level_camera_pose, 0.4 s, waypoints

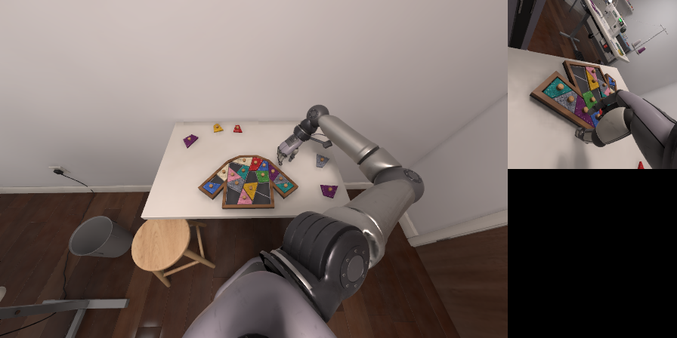R 124 533 402, -1 100 1, -90 0 -44, 17, tips 13 18 105, 13 60 105, 6 36 61, -8 34 54. Base. Head -40 55. Camera 602, 0 82 57, 100 0 0
R531633351499600501410500456017t500500500i500500500m500500500r500500500 B500500500 E500500

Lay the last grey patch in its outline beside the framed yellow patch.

R572637362500600500402500481018m500500501 E501500
